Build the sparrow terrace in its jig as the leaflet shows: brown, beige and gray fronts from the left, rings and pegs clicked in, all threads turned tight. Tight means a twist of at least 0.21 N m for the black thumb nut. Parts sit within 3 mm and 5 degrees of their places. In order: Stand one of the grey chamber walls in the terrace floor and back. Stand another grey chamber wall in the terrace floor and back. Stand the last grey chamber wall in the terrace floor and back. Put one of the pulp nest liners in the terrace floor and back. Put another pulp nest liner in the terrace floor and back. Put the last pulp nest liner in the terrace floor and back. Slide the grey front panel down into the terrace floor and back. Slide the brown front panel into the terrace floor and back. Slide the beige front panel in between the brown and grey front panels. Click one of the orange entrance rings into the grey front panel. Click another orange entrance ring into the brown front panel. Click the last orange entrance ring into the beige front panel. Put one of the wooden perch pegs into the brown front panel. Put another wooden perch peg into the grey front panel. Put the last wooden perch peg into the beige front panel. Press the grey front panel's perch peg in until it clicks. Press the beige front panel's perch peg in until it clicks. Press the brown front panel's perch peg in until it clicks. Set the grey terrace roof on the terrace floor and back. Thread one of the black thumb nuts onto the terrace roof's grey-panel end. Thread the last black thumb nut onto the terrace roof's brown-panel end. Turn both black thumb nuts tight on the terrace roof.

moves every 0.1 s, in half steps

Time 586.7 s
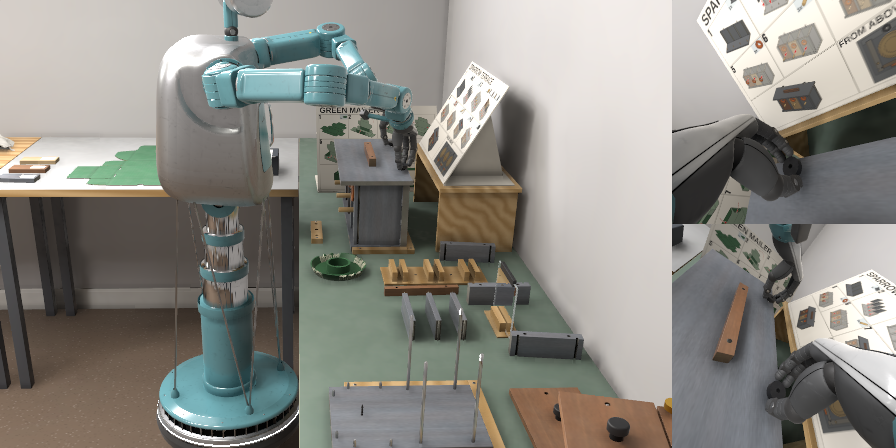C521 R548642732500600499544501590028t515526625i524569625m506568625e495576655 L545642793500600500418500443029t515475624i524432626m507431625e497574846

R500500500500418500500e517588517 L500500497500420500500
R499502499500408500500 L501500499500410500500e523512426
R499502499500396500500 L501502501500398500500e520502415
R500498503500400500500 L500500500501402499500
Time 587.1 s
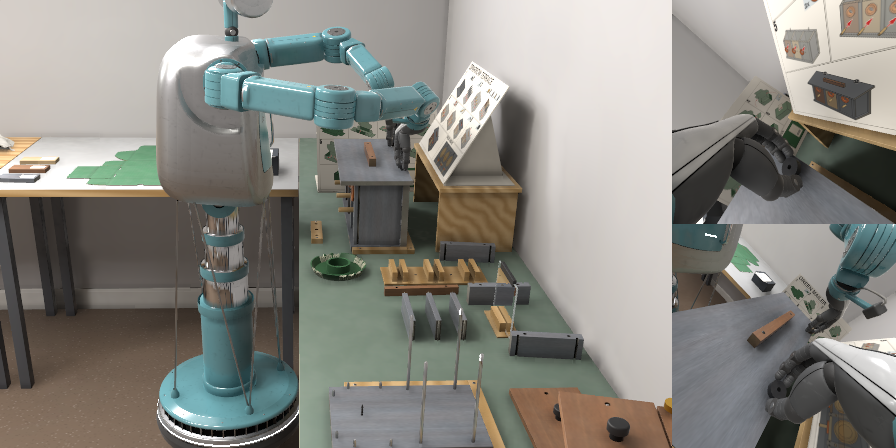C521 R548642731500600500477500597028t515525625i524569625m506568625e501589663 L546642793500600500472500404029t515475624i524432626m507431625e502576831

R500500503500416500500 L499500499501418499500e509506438
R499500501500448500500 L499500501500448500500e503498463
R499500501500478500500
hold
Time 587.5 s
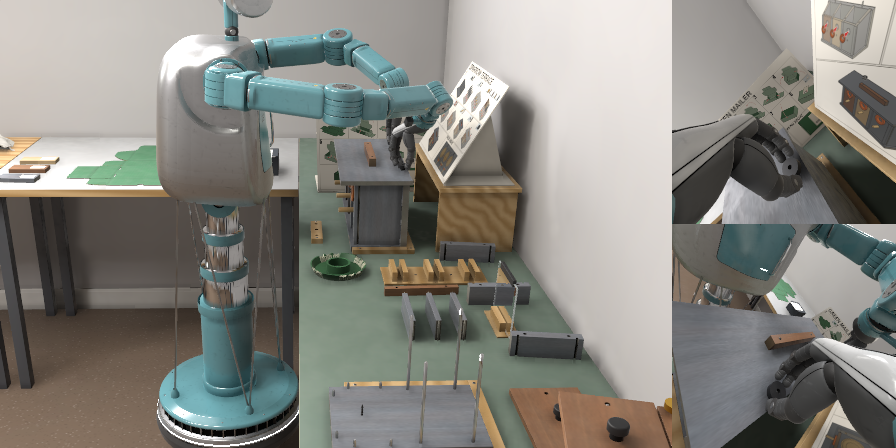C521 R548642732499600501448499585028t515525625i524569625m506568625e505590675 L545641793500600500503500400029t515475624i524432626m507431625e503576822

R500500500
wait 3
R501500499
hold
hold
